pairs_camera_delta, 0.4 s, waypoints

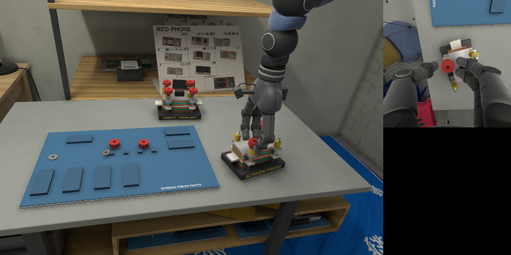R 170 33 738, -8 85 53, -12 -53 84, 38, tips 0 -31 177, 15 29 178, -15 30 178. Base. Camera 522, 7 -85 -52

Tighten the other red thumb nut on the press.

position x=+0 y=+0 z=+0 rotation rx=-0.1 ry=+0.4 rz=+0.3 grip=-13 thumb thumb_x=+0 thumb_y=+7 thumb_z=+0 index index_x=+0 index_y=-7 index_z=+0 middle middle_x=+0 middle_y=-7 middle_z=+0 | base forward=+0 left=+0 turn_left=+0.0
